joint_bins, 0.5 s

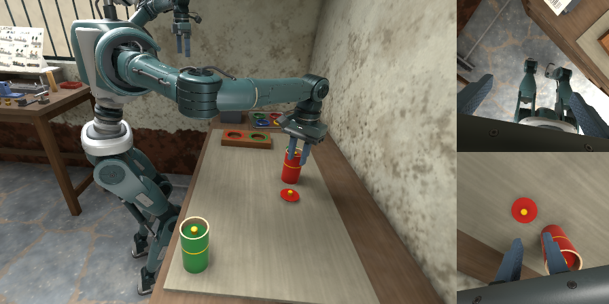R joints 84 77 -86 81 -91 88 -14, 438 -527 959, -1 0 -100, -30 95 0, 30. L joints 127 48 -93 123 -56 97 -104, 313 163 1160, 0 0 -100, 0 -100 0, 110. Torso joints 413. Base. Camera -18 -962 1321, 40 76 -51, 90 -44 4

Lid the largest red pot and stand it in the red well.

100 130 119 119 130 91 116 74 128 128 128 128 128 128 128 255 128 128 128 128
